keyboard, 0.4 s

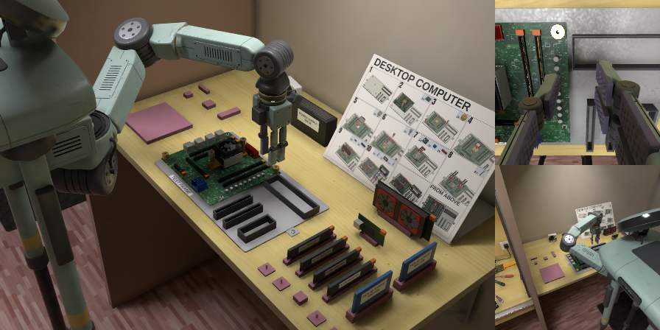R 57 801 1132, 0 100 0, 59 1 -81, 35. Base. Camera 1761, 0 60 80, 100 0 0

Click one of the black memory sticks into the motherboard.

> d40 f4 s108 x17
